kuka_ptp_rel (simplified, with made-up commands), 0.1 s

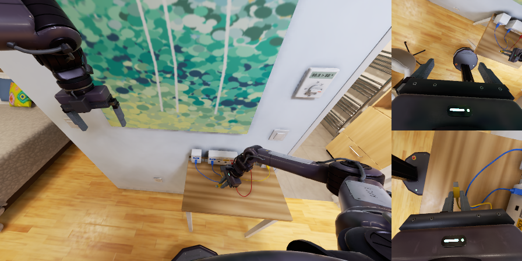R joints 49 54 -83 84 -52 4 19, 434 -220 81, -2 42 -91, 100 6 0, 15. L joints 147 28 -137 91 -78 48 137, 507 226 541, 0 0 -100, 0 -100 0, 110. Torso joints 905. Base. Camera 138 -15 821, 71 -12 -69, -17 -99 0

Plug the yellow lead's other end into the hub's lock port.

R: PTP_REL {A1 -2.20, A2 1.25, A3 1.83, A4 1.46, A5 2.81, A6 -2.39, A7 6.41}
R: GRIP(0.0)
